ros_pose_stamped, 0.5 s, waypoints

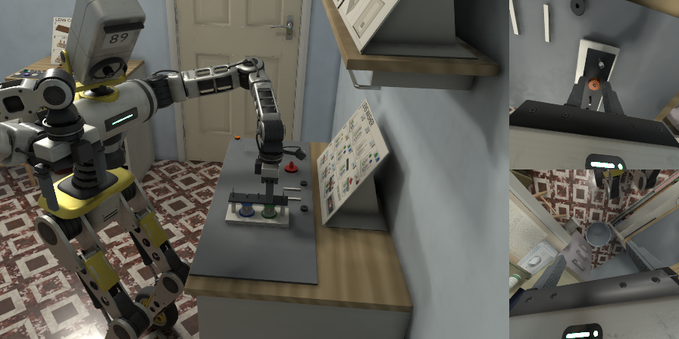R 278 -292 1080, 0 0 -100, 0 100 0, 110. L 465 196 854, 0 0 -100, 41 -91 0, 32. Base. Camera 922 -746 1539, -41 76 -50, 87 49 2
right_pose: {position: {x: 0.2777, y: -0.2923, z: 1.0796}, orientation: {x: 0.001, y: 1.000, z: 0.000, w: 0.000}}
right_gripper: {position: 0.1100}
left_pose: {position: {x: 0.4652, y: 0.1960, z: 0.8536}, orientation: {x: 0.978, y: 0.208, z: 0.000, w: 0.000}}
left_gripper: {position: 0.0316}
base: {forward: 0.0000, left: 0.0000, turn_left: 0.000}

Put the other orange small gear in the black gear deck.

left_pose: {position: {x: 0.4645, y: 0.1973, z: 0.8675}, orientation: {x: 0.978, y: 0.208, z: 0.000, w: 0.000}}
left_gripper: {position: 0.0335}
